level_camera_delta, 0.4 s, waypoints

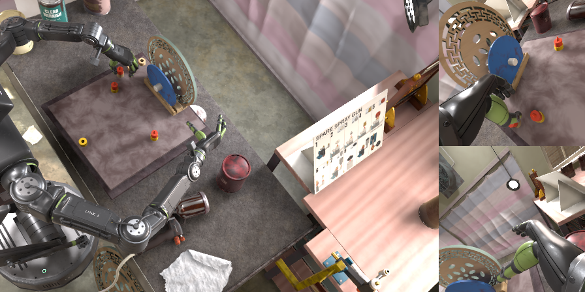R 180 1378 800, -22 24 95, 97 -9 24, 96, tips 15 -12 123, 21 106 124, 4 106 125, -13 107 122, -28 104 102. L -135 1474 1044, 0 100 0, -100 0 0, 42, tips 14 -18 125, 21 -76 126, 4 -75 125, -12 -75 122, -28 -78 110. Base. Camera 2452, 15 88 45, 99 -17 0

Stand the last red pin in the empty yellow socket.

R500500500 L478512558500500500500t500500500i500499500m500499500r500501500l500500500 B500500500
